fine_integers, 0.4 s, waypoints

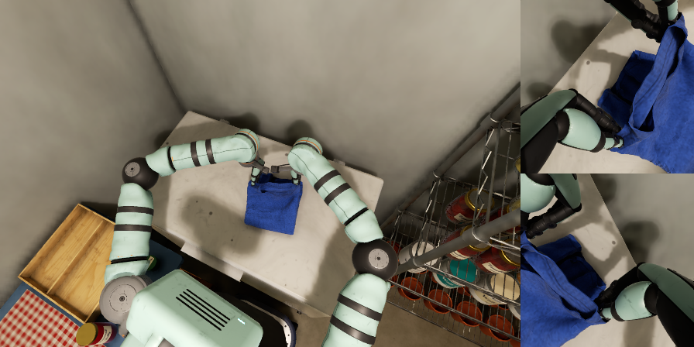R 581 1 171, -40 -11 -91, 86 31 -41, 0, tips 11 34 106, 19 43 106, 3 44 106. L 544 133 157, -49 0 -87, -87 1 49, 0, tips 13 -30 106, 18 -42 105, 4 -44 106. Base. Camera 209 -120 966, 40 27 -88, 42 -90 -8
58107,126,17140,-16393,-23113,4703,0,1150,3397,10572,1914,4275,10573,341,4360,10571,54423,13287,15656,19228,-19447,-5090,38,1302,-2989,10613,1840,-4209,10549,391,-4365,10584,0,0,0

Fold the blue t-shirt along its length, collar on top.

60496,413,13713,-16424,-23137,4671,56,1481,5799,9614,1612,2866,9959,411,3608,10168,56443,13548,12605,19001,-19207,-5460,0,1503,-5611,9591,1574,-2643,9855,411,-3634,10201,26,0,-1
